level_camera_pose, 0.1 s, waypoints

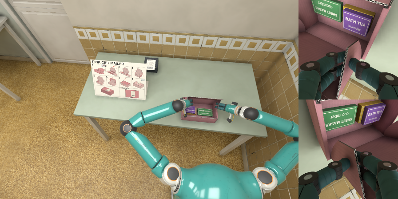R 436 1022 543, -41 69 59, -87 -49 -3, 0, tips 0 -5 143, 12 9 147, -12 9 147. L 227 1016 568, 42 75 51, -89 44 8, 0, tips 0 8 144, 12 -6 146, -12 -7 146. Base. Camera 1174, -3 86 51, 100 3 0
R609756386459569559413451497000t500500500i500500500m500500500 L557754392542575551411544508000t500500500i500500500m500500500 B500500500

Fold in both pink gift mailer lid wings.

R609760384455568559413451491000t500511496i500484493m500484493 L557756390547572552413548512000t500486492i500511494m500513494
